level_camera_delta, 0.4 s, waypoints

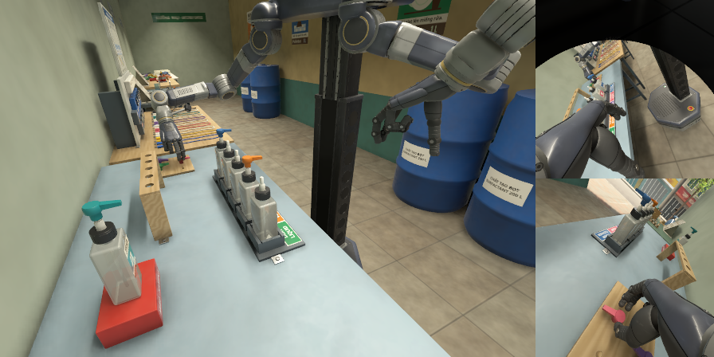R -382 378 957, 0 100 0, 48 0 -88, 27, tips 15 27 123, 24 69 125, 6 69 124, -10 41 65, -22 39 58. L 275 185 488, 1 100 0, 62 0 -79, 94, tips 15 8 124, 24 -101 125, 6 -101 125, -10 -40 66, -21 -39 60. Base. Camera 1222, -2 46 89, 100 5 0

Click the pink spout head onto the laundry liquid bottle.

R501509500500501500488t499505501i500491501m500492501r500499501l501500501 L500500500500500500501t500500500i500500500m500500500r500500500l500500500 B500500500
